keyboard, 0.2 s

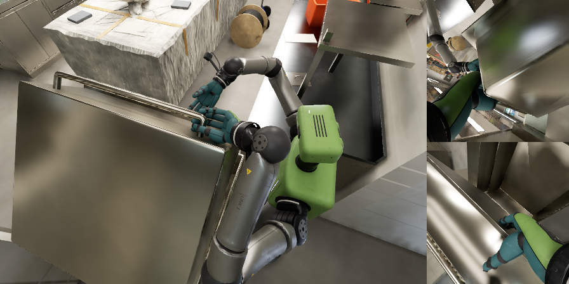R -81 540 508, -56 -18 -81, -37 93 4, 96, tips 15 -12 123, 20 105 124, 3 106 125, -12 103 123, -28 105 102. L -49 425 327, -95 7 31, -26 -70 -66, 0, tips 16 -53 119, 26 -63 126, 4 -56 125, -13 -74 122, -27 -53 109. Camera 2007, 0 84 55, 100 0 0

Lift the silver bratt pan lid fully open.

R> a10 r29 s29 i1 q1 j2 x8 ring 0 2 0 L> a15 r21 s37 i4 q1 l1
